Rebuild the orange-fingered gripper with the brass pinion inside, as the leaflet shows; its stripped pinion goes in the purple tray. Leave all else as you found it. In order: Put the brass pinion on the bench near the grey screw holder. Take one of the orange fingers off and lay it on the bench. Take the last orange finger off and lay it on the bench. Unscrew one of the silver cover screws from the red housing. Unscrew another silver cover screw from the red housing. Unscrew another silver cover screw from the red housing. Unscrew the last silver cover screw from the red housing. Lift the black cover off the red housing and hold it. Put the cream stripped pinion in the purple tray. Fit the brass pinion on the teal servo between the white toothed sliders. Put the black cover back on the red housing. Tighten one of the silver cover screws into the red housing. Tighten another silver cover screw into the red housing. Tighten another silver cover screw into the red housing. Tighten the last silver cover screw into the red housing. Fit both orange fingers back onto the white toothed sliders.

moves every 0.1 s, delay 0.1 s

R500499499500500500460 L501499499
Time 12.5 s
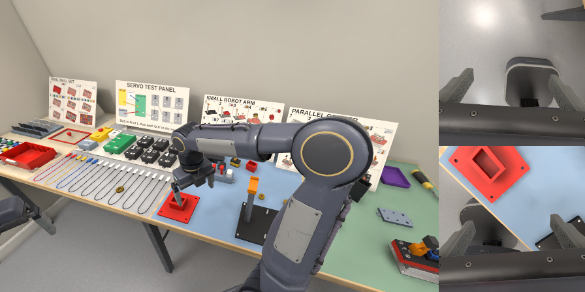C538 R479626343500600500580500559110e540543300 L381615296500600500581500559110e411546224 E464537

R496500501500499500460
R488501504501498501460
R479501507502497502500
R472501509502496502460 L500500499
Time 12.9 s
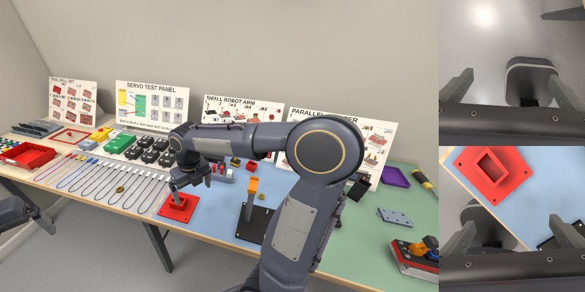C538 R476627344499600501579500561100e539544301 L381615296500600500581500559110e411546224 E464537

R464502511502495503460
R454503514503494504466
R450503516504493504500
R448503516504493504500
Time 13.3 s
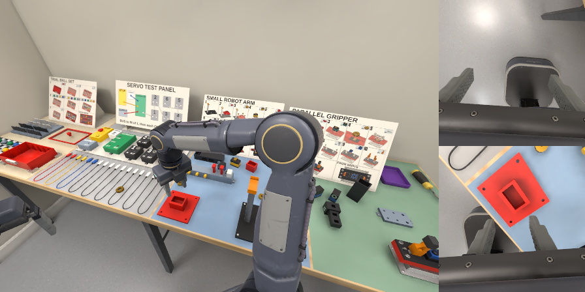C538 R459628350495600504574501567045e528545308 L381615296500600500580500559110e411546224 E464537

R448503516504493504500
R448503516504492504500
R447503517504492505500
R448503517504493505500
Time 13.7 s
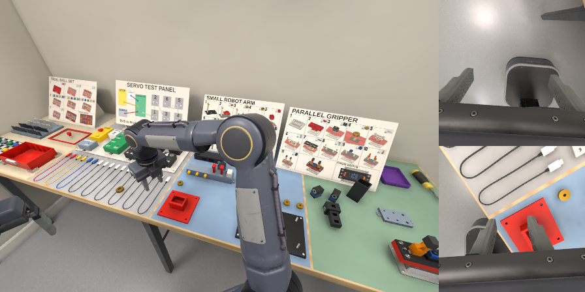C538 R436630357489599508566501575044e512551316 L381615296500600500580500559110e411546224 E464537

R449503517504493504500
R448503517504492504500
R449503516503493505500
R451504516503493505500
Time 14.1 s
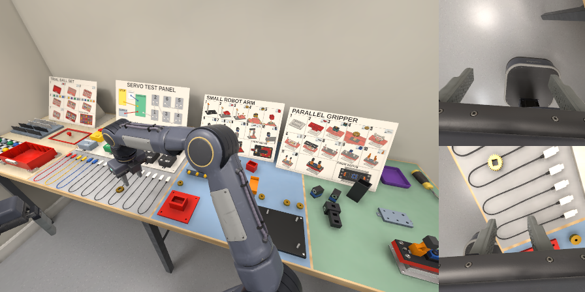C538 R414631364483598511557501582044e496560322 L381615296500600500580500559110e411546224 E464537

R457509514503494504500
R464517512503495503500
R473523510502497502500
R482528508
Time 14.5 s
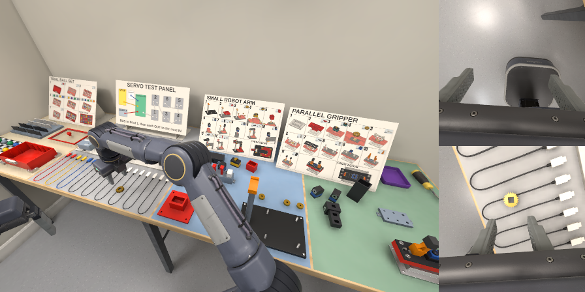C538 R397637370477597513551500586044e481574325 L382615296500600500580500559110e411546224 E464537

R490524506501499501500
R496513503
R500503500501500501500
hold
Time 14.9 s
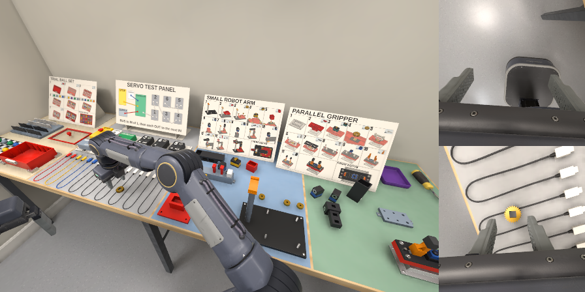C538 R393645372476596513549500587044e475581327 L382615296500600500580500559110e411546224 E464537

hold
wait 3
R502498499
hold
hold
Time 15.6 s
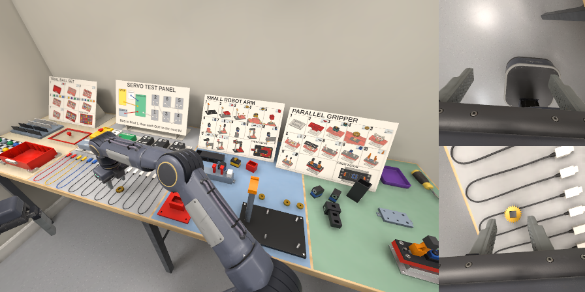C538 R393645372476596514550500587044e476581327 L382615296500600500580500559110e411546224 E464537

hold
R501511501
R500523502500501500500
R499527502
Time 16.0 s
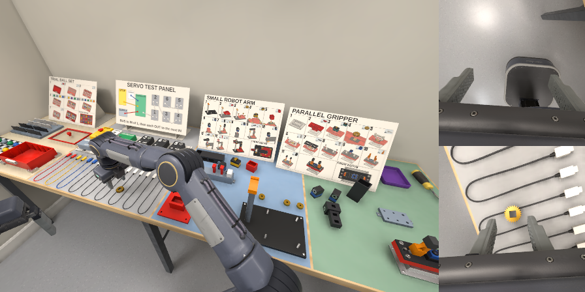C538 R393647372476596514550500587044e476581327 L382615296500600500580500559110e411546224 E464537

R497523502
R498515502
R499506501
hold
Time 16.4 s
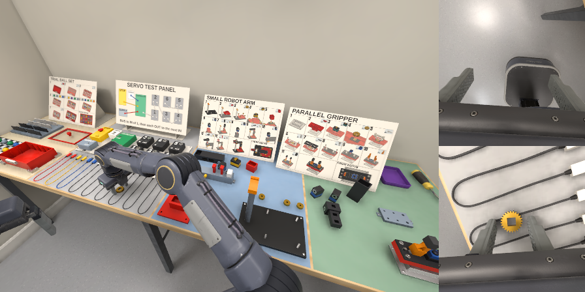C538 R392657373476596514550500586044e474586328 L382615296500600500580500559110e411546224 E464537

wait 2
R501499499500500500460
R501499499500500500460
R501499500500500500460
hold
R501500500500500500461
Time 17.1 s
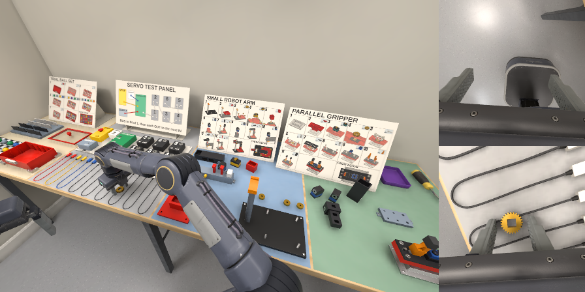C538 R391657373476596514550500586039e473586328 L382615296500600500580500559110e411546224 E464537

R501500499
R502492499
R503479498
R505467497
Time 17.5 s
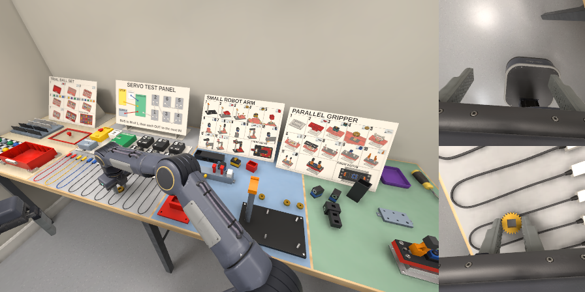C538 R392656373477596514550500586028e473586328 L381615296500600500580500559110e411546224 E464537

R508462496
R514464496500501500500
R523469495500502500500
R533478495500504500500 L501499500
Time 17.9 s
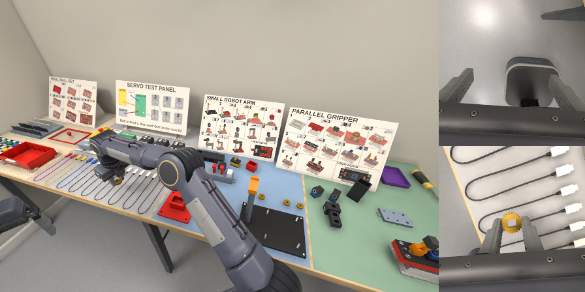C538 R395642372476596514551500586028e478578326 L382615296500600500580500559110e411546224 E464537

R541487495500505500500
R547493494500506500500
R552496493499506500500
R556497492499506499500
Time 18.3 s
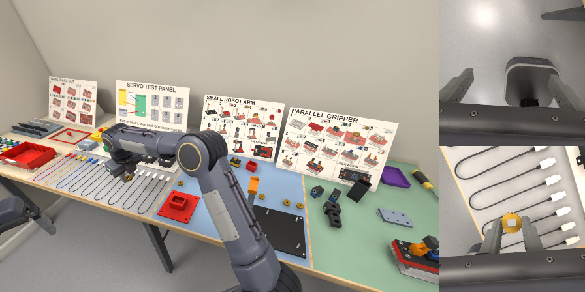C538 R411636370477596516557500582028e492564324 L381615296500600500580500559110e411546224 E464537

R558497492500507499500
R553497493500506500500
R549498494499506500500
R541498495499505499500
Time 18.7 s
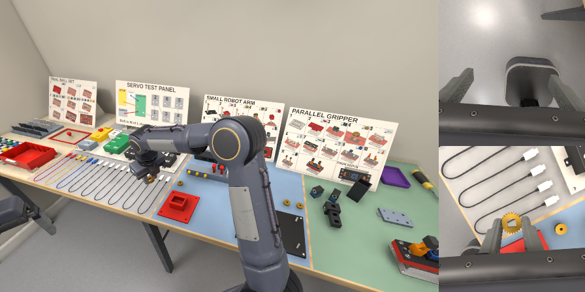C538 R434635367478596518564500577028e511553319 L381615296500600500580500559110e411546224 E464537

R529498495500504499500
R517498497
R509499498500501500500
R504499499
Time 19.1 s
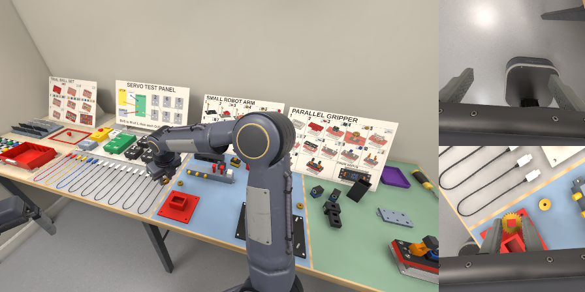C538 R447634365480596519569500573028e520549314 L381615296500600500580500559110e411546224 E464537

hold
hold
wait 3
R500500499
hold
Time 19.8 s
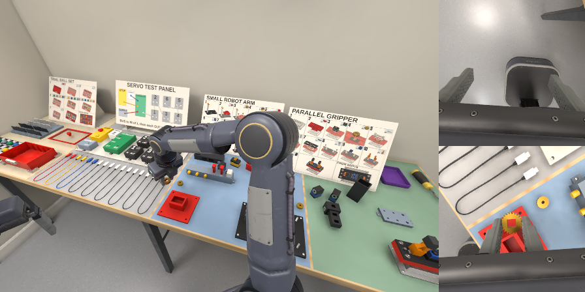C538 R448634365480596519569500573028e521549314 L381615296500600500580500559110e411546224 E464537

hold
hold
R500497500 L501497499
R500491500e501493503 L501491499e500492501
R501483499e501484503 L501483499e500483501
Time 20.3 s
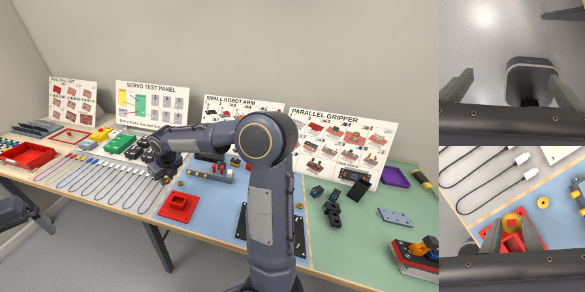C538 R448634365480596519569500573028e521549314 L381615296500600500580500559110e411546224 E464537

R501476499e501478501 L500476499e499478501
R501472499e501478500 L500473499e500478501
R500473499e500478500 L500474500e500478501
R501477499e499479500 L501477500e500479501
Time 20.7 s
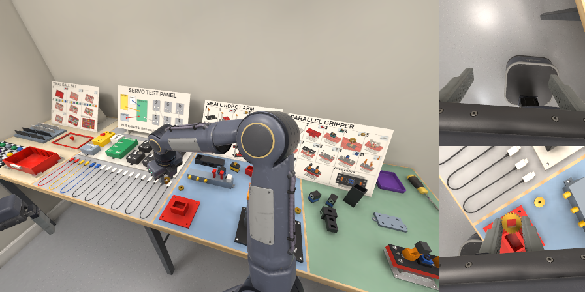C537 R451631371480596519569500573028e525548321 L385612302500600500580500559110e415546230 E464537

R500478500e499479500 L501478500e499479501
R501480500e499480501 L501480499e499479501
R501486499e498481502 L500486499e499481501
R501495499
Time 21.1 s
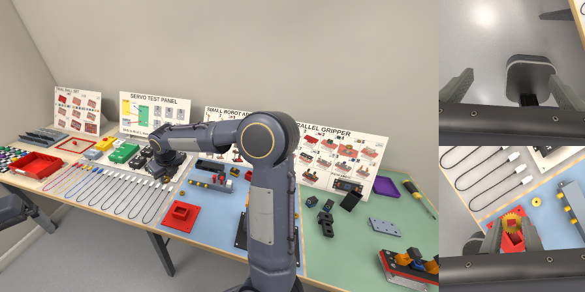C538 R448629365480596519568500573028e522545315 L382610296500600500580500560110e413543224 E464537

hold
hold
L501498499
hold
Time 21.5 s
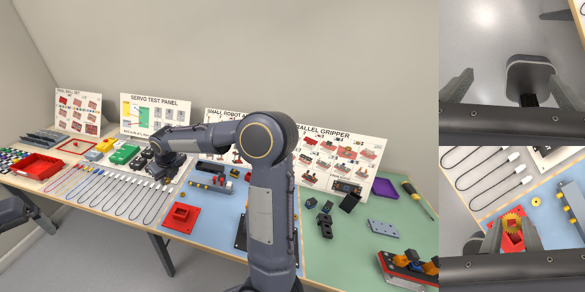C537 R447629365480596519569500572028e520543315 L380610296500600500581500559110e410541224 E464537

hold
hold
B499498498
B499497497
B499496496
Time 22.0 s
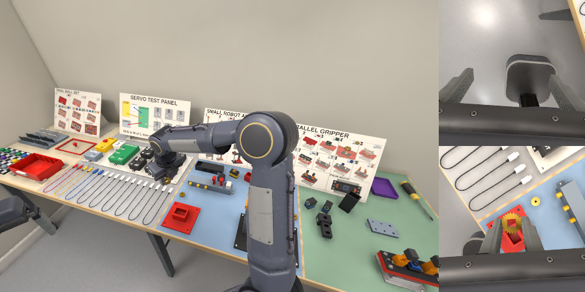C537 R448629365480596519569500572028e521543315 L381610297500600500581500559110e410541224 E464537

B498495495
B498494494
B498494494
B497493493
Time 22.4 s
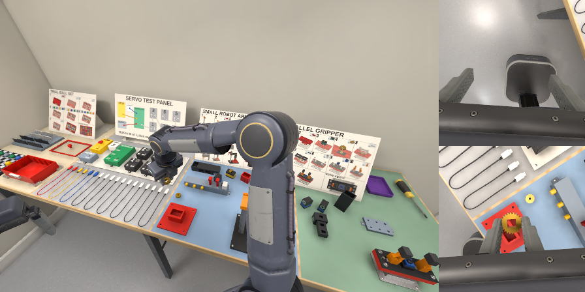C538 R450632367481596519570500571028e521546316 L382613300500600500582500558110e410544227 E464537

R500499499 B496492492
B497492491
B497491490
B496491490
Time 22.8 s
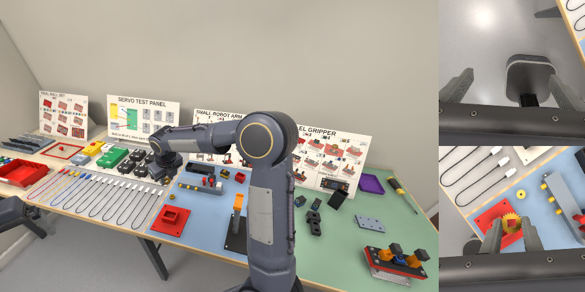C538 R449635366480596519570500572028e520550315 L381616298500600500581500558110e409547226 E463537

B496490490
B496490490
B496490490
B496490489
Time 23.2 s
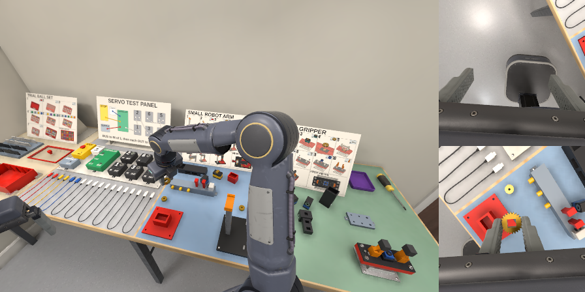C537 R452629364480596519568500573028e525544314 L386610295500600500580500560110e415541223 E464537

B496490489
B496490490
B497491491
B497491491
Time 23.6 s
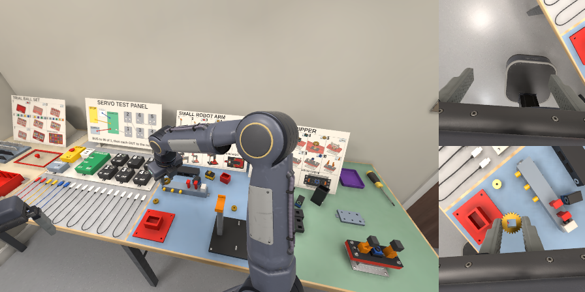C537 R450631367480596519569500572028e523546317 L384612299500600500581500559110e413544226 E464537

B497491491
B497492491
B497493492
B497493493
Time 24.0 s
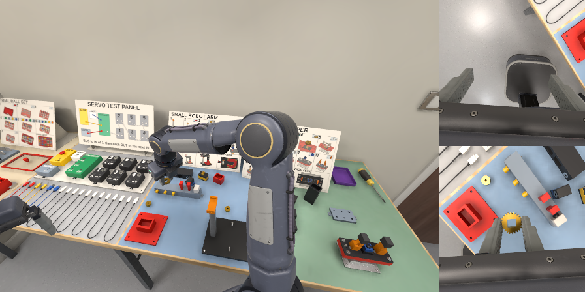C538 R448633365480596519568500573028e521548315 L382614296500600500580500560110e412545224 E463537

B498494495
B498495495
B499496496
B499497497
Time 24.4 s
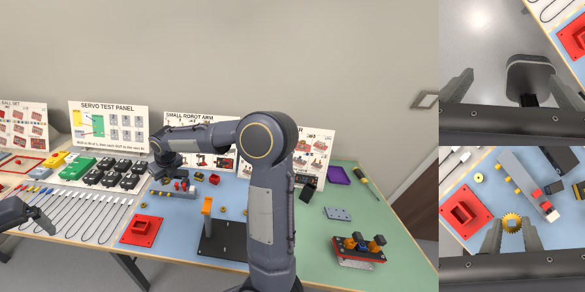C537 R447632370480596519569500572028e520547320 L380613302500600500581500559110e409544230 E464537

hold
hold
hold
hold
hold
